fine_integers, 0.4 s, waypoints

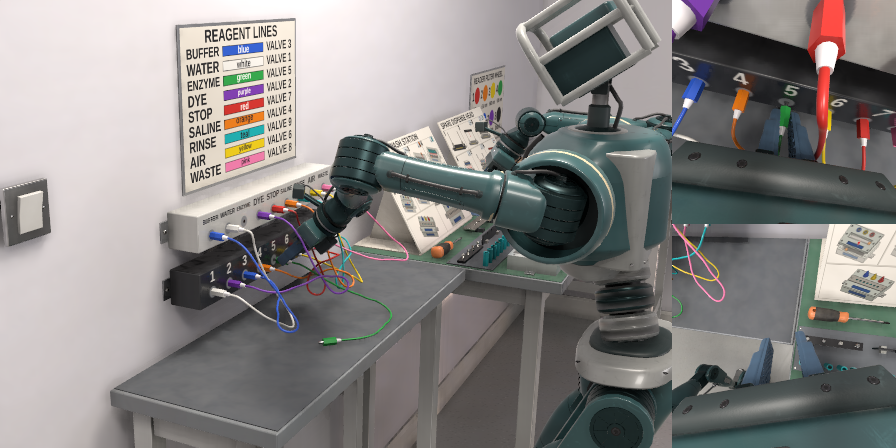R 366 -396 1042, 53 19 -82, 34 -94 0, 31. L 622 64 969, 72 1 -69, 2 -100 0, 12. Base. Camera -234 1564 1516, 43 -86 -26, -90 -45 1
36605,-39580,104241,-28665,-4971,-8899,3050,62235,6382,96906,-28853,-286,-12356,1183,0,0,0

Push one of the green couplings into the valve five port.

36687,-39585,104192,-28666,-4970,-8881,3050,63708,6364,96922,-28869,-293,-12378,0,-18,6,2
